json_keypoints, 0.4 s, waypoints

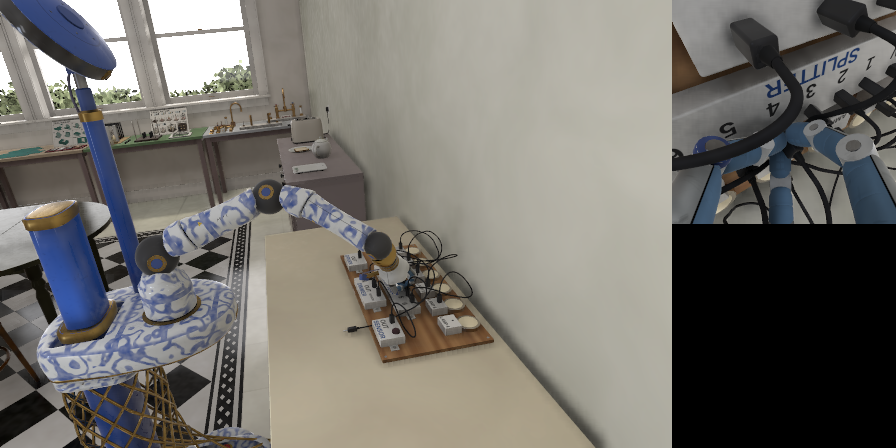R 740 18 61, 39 47 -79, 49 62 61, 4, tips 0 -6 144, 11 4 146, -12 3 146. Base. Camera 423 -1106 750, 11 92 -38, 98 -15 -9
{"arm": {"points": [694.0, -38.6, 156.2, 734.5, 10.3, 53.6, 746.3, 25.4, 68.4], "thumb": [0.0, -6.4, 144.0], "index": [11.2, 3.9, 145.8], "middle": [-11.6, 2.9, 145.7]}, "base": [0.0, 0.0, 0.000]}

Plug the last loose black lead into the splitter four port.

{"arm": {"points": [694.2, -38.7, 146.2, 735.5, 11.6, 44.9, 745.3, 24.1, 57.1], "thumb": [0.0, 1.6, 140.0], "index": [-6.8, -4.0, 135.8], "middle": [6.9, -4.1, 135.7]}, "base": [-0.2, 0.4, 0.000]}
